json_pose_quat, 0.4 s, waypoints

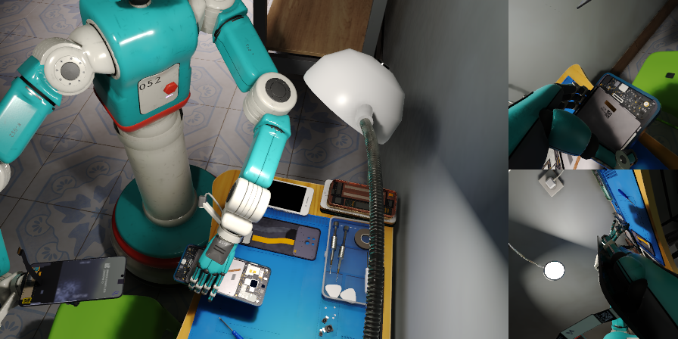R 334 -319 169, 29 37 88, 52 72 -47, 19, tips 37 69 49, 18 95 64, 2 101 67, -12 96 64, -26 82 55. L 415 -119 63, -20 -17 -97, -45 89 -6, 63, tips 17 11 77, 14 -70 80, 2 -66 85, -9 -65 81, -24 -81 57. Camera 756 -271 782, -50 39 -77, 62 79 0
{"right": {"position": [0.334, -0.319, 0.169], "rotation": [0.923, -0.227, 0.081, -0.300], "gripper": 0.019, "thumb": [0.037, 0.069, 0.049], "index": [0.018, 0.095, 0.064], "middle": [0.002, 0.101, 0.067], "ring": [-0.012, 0.096, 0.064], "little": [-0.026, 0.082, 0.055]}, "left": {"position": [0.415, -0.119, 0.063], "rotation": [0.117, 0.227, -0.965, 0.058], "gripper": 0.063, "thumb": [0.017, 0.011, 0.077], "index": [0.014, -0.070, 0.080], "middle": [0.002, -0.066, 0.085], "ring": [-0.009, -0.065, 0.081], "little": [-0.024, -0.081, 0.057]}}

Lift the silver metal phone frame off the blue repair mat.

{"right": {"position": [0.346, -0.267, 0.170], "gripper": 0.020, "index": [0.018, 0.094, 0.064], "little": [-0.026, 0.082, 0.056]}, "left": {"position": [0.392, -0.141, 0.199], "rotation": [0.093, 0.319, -0.941, 0.065], "gripper": 0.055, "thumb": [0.012, 0.007, 0.077], "index": [0.014, -0.059, 0.082], "middle": [0.003, -0.057, 0.085], "ring": [-0.009, -0.056, 0.083], "little": [-0.024, -0.080, 0.058]}}
